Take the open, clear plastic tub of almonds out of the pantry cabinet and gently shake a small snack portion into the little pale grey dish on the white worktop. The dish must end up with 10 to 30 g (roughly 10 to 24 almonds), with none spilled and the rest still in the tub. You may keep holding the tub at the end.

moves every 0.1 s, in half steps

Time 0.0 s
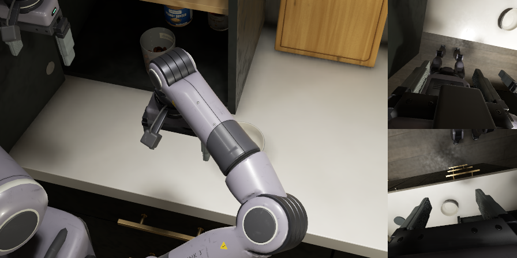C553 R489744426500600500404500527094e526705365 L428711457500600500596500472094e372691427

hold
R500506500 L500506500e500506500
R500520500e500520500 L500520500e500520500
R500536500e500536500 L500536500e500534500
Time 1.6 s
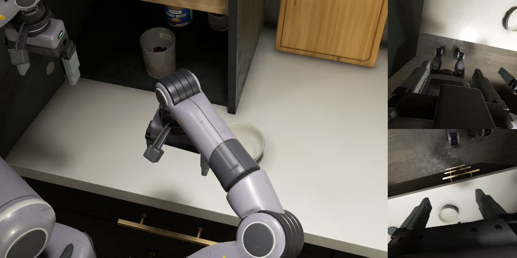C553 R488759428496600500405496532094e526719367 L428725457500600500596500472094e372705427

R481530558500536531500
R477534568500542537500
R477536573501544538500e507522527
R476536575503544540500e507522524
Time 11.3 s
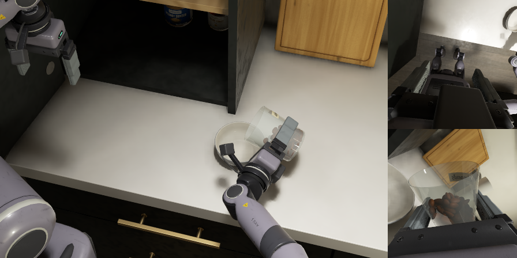C553 R544794472548505588534407486086e542762362 L428725457500600500596500472094e372705427

R494506503489500469500
R493502501487500470500
R493498501489500472500
R492492503489500472500
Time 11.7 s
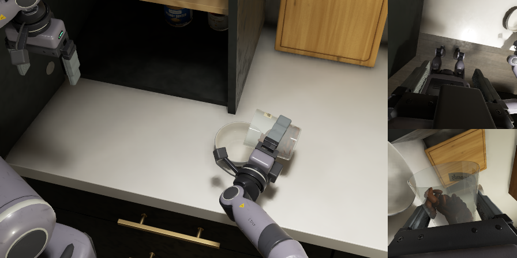C553 R543794472548502587515401494086e542762364 L428725457500600500596500472094e372705427

R490492504490500473500
R490494504492500477500
R493494501493500482500
R496494501496500487500
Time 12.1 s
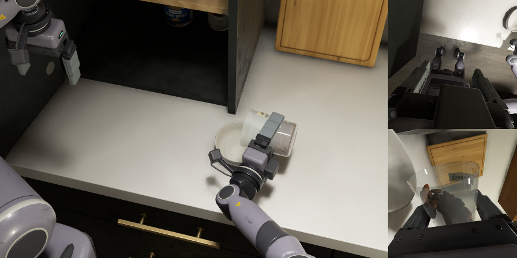C553 R541793473549499587497400501086e541761366 L428725457500600500596500472094e372705427

R500496500499500493500
R507498499499500496500
R504498499
R483498506500500497500
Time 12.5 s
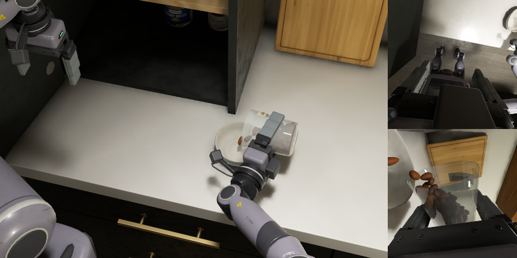C553 R542792473549499587494400502086e541761365 L428725457500600500596500472094e372705427

R477500508499500496500
R506498497
R524496490499500499500
R497498500500500497500
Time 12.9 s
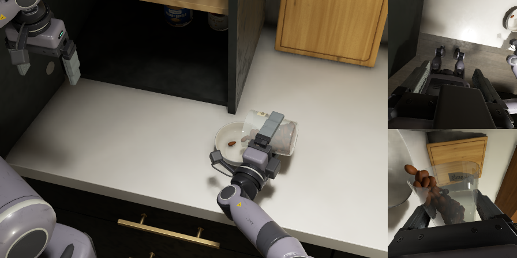C553 R542792473549499587492400503086e541761365 L428725457500600500596500472094e372705427

R476500510499500496500
R500498500
R521496490500500497500
R497500500500500497500
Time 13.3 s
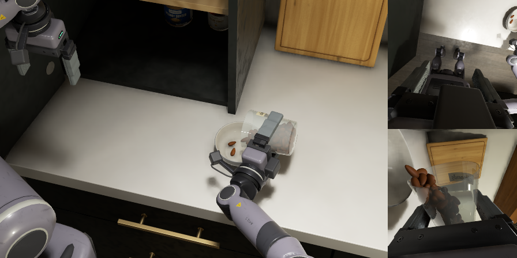C553 R542792473549498587489401504086e541761365 L429725456500600500596500472094e372705427

R470502513
R484500507499500499500e497492514
R511498494
R516496493
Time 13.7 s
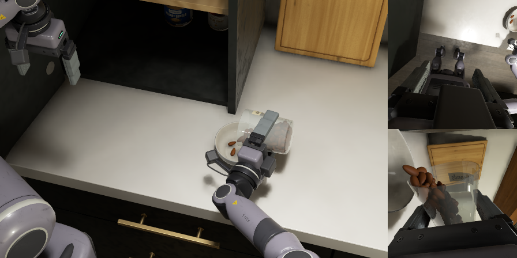C553 R540792473548498587488401504086e541760367 L428725457500600500596500472094e372705427

hold
hold
R500500500
hold
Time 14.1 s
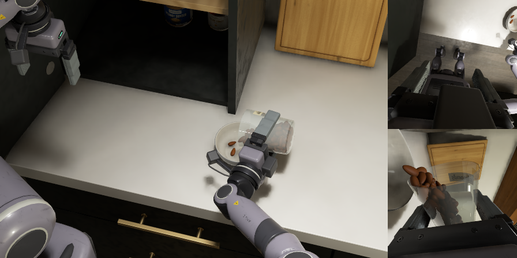C553 R540792473548498587488401504086e541760367 L428725457500600500596500472094e372705427

hold
R499500499
R500502497
hold
hold
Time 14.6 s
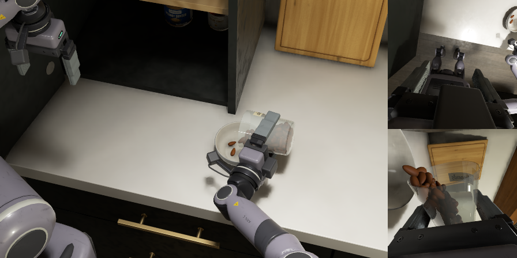C553 R540792473548498587488401504086e541761367 L428725457500600500596500472094e372705427

hold
R507496499500502500500
R508494500
R491498506
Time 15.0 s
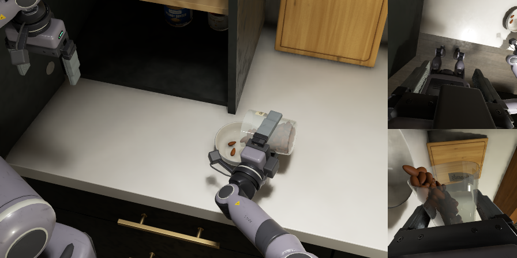C553 R541792473549498587489401504086e541760366 L428725457500600500596500472094e372705427

R473502510499500499500
R496500501
R525494492
R510496496501500499500
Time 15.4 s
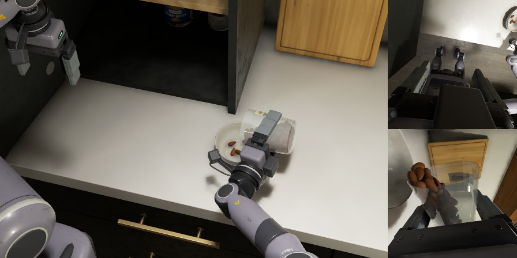C553 R541792473549499587488401505086e541760366 L428725457500600500596500472094e372705427

R475502508
R476502510
R506498497
R517498492
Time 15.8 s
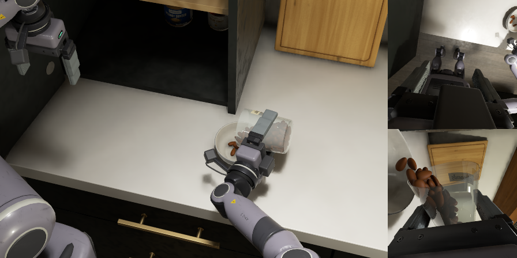C553 R540792474549498587487401505086e541761368 L428725457500600500596500472094e372705427

hold
hold
R499498501
hold
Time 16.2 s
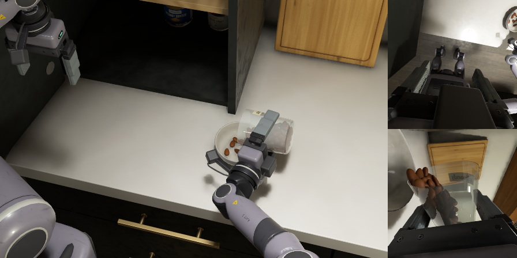C553 R540792474549498587487401505086e541761367 L428725457500600500596500472094e372705427

hold
hold
hold
hold
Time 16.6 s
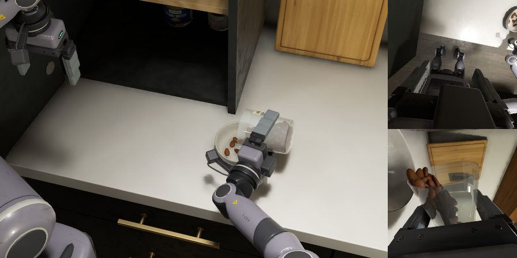C553 R540792474549498587487401505086e541761367 L428725457500600500596500472094e372705427

R510498496499500499500
R513498493
R489502503
R463504514
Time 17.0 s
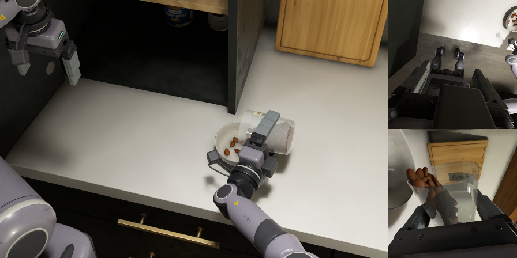C553 R539792474549498587487401505086e541761367 L428725457500600500596500472094e372705427

R480502508
R513498496
R521498490
R510498496
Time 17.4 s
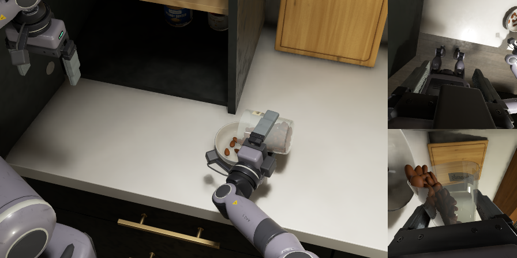C553 R540792473549498587487401505086e541761367 L428725457500600500596500472094e372705427

R500498500
hold
hold
hold
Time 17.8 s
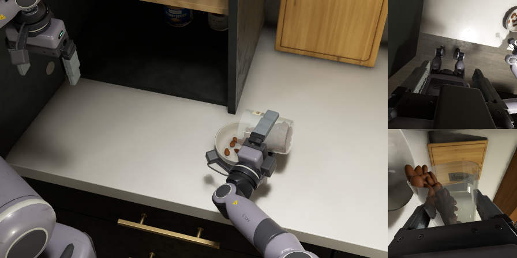C553 R540792473549498587487401505086e541761367 L428725457500600500596500472094e372705427

R508498497500498500500
R514498494
R492502503e497496511
R465504513e494494531
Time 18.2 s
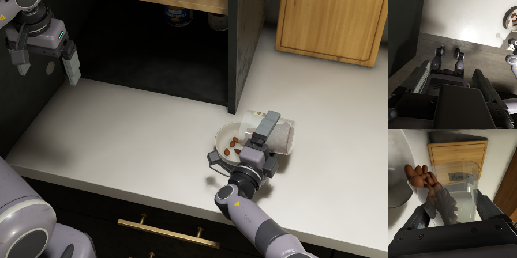C553 R539792474548498588487401505086e541761367 L428725457500600500596500472094e372705427

R477500508e497496517
R511498494e501502490
R521498490e503502483
R510498496e501496493
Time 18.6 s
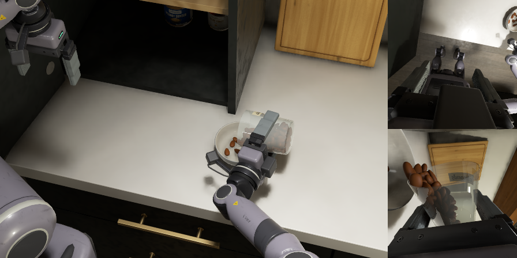C553 R540792473548498587487401505086e541761367 L428725457500600500596500472094e372705427

Re500496500
hold
R500502500501500501500
hold
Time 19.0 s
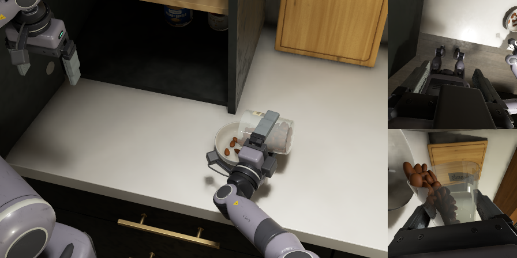C553 R540792473548498587487401505086e541760367 L428725457500600500596500472094e372705427

hold
hold
hold
R510496496
R511496494499500499500
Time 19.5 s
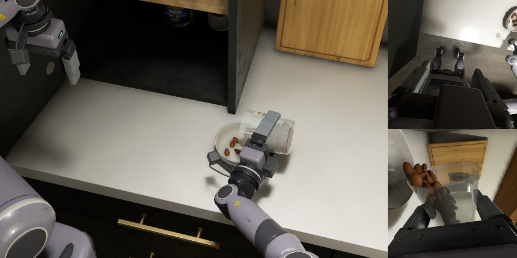C553 R541792473549498587487401505086e541760367 L428725457500600500596500472094e372705427

R489500503
R463504514
R480502508
R513498496
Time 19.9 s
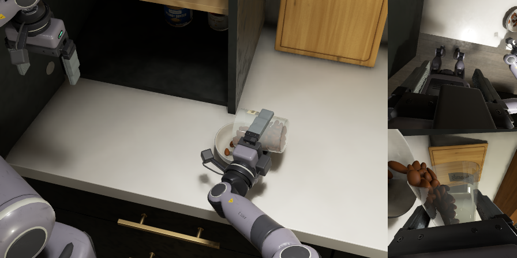C553 R538792474549498587487401506086e541760369 L428725457500600500596500472094e372705427

R521496490
R510496496
hold
R500500500
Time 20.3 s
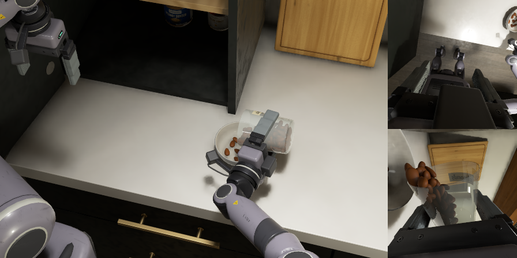C553 R540792474548498588487401505086e541760367 L428725457500600500596500472094e372705427

hold
hold
hold
hold
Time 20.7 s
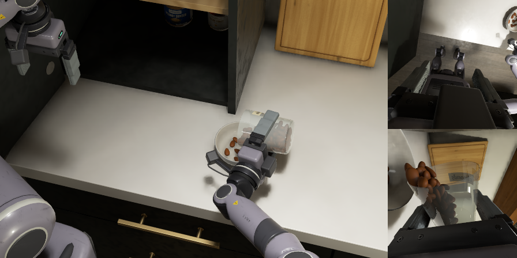C553 R540792473548498587487401505086e541760367 L428725457500600500596500472094e372705427

R510498496
R514498494501502501500
R493502504
R466506514
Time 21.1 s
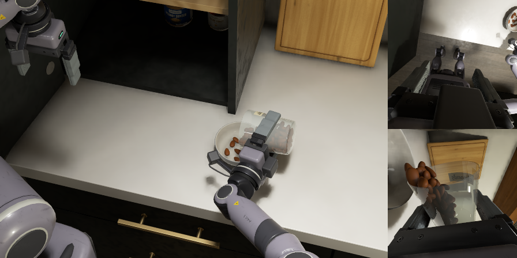C553 R539792474549498587487401505086e541761367 L428725457500600500596500472094e372705427

R480502508
R511496494
R521496490
hold
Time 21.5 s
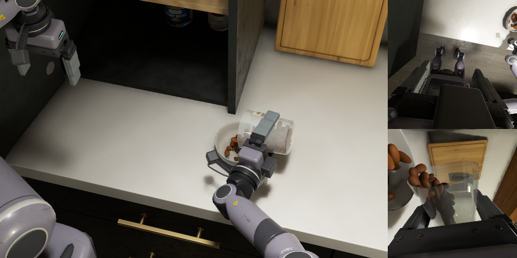C553 R540792473549498587487401505086e541761367 L428725457500600500596500472094e372705427

hold
hold
R500498500
hold
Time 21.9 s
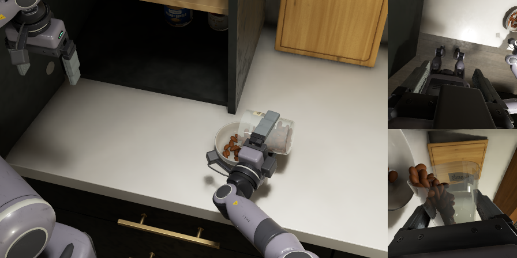C553 R540792473549498587487401505086e541761367 L428725457500600500596500472094e372705427

hold
hold
hold
hold
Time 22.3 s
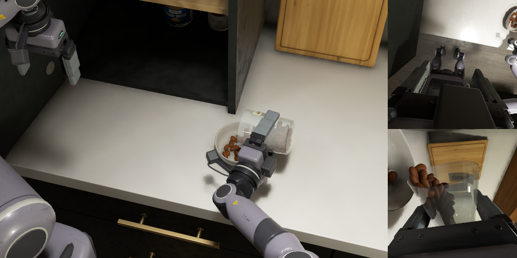C553 R540792473549498587487401505086e541761367 L428725457500600500596500472094e372705427

R504502499503500508500
R508504497508498520500
R514508494514498534500
R516510493517500542500
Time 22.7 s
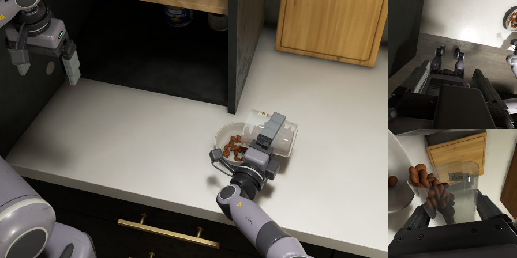C553 R542793473549500587501400499086e541762365 L428725457500600500596500472094e372705427

R514512494518500547500
R511512494518500547500
R511508494518500547500
R514504494518500547500
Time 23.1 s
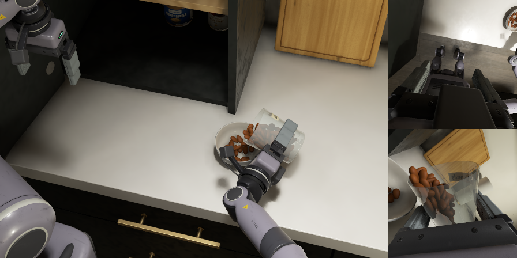C553 R544795472548505588535407486086e542763362 L428725457500600500596500472094e372705427

R516496493518500547500
R517492494518500547500
R518488493517498548500
R520486492518500547500
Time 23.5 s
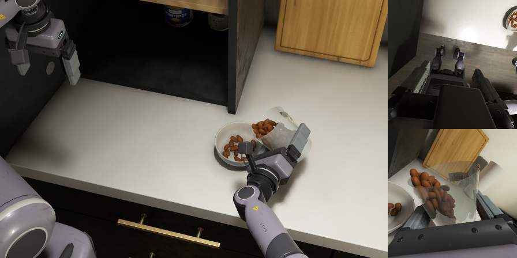C553 R549794470545510589568431474086e542764357 L428725457500600500596500472094e372705427

R520484492518500547500
R518486493518500547500
R518486493518500547500
R513488493518500547500
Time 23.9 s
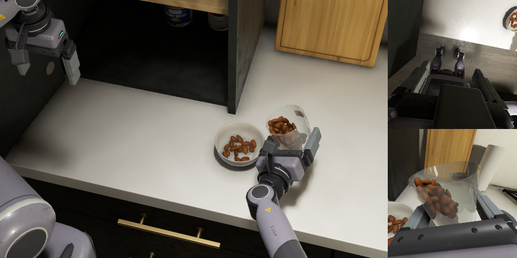C553 R552791469541513590585458467086e542764351 L428725457500600500596500472094e372705427

R509492494517500542500
R506494497514500537500
R504496499511500526500
R501498499507500516500
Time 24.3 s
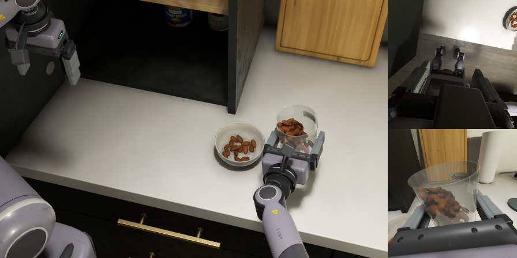C553 R554790468538513592592487464086e542764348 L428725457500600500596500472094e372705427

hold
hold
hold
hold
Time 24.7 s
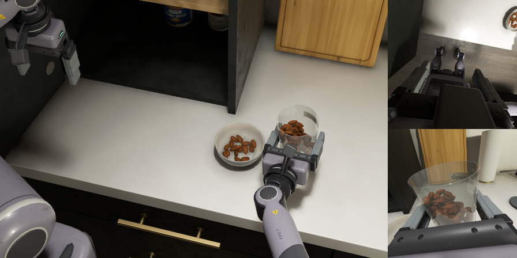C553 R554790468538513592593489464086e542764348 L428725457500600500596500472094e372705427

hold
hold
hold
hold
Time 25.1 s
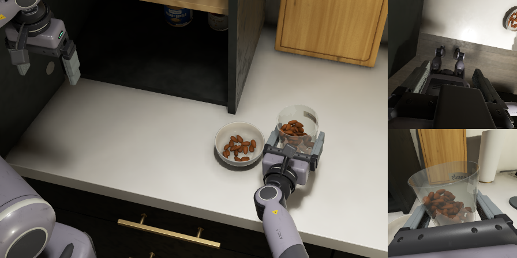C553 R553790468538513592592489464086e542764348 L428725457500600500596500472094e372705427

hold
hold
hold
hold
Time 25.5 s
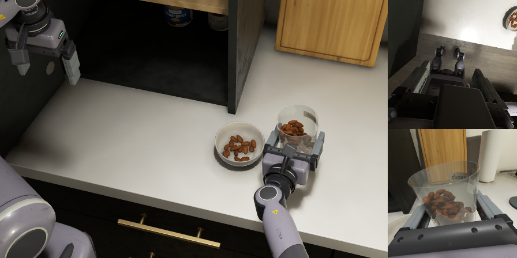C553 R553790468538513592592489464086e542764348 L428725457500600500596500472094e372705427

hold
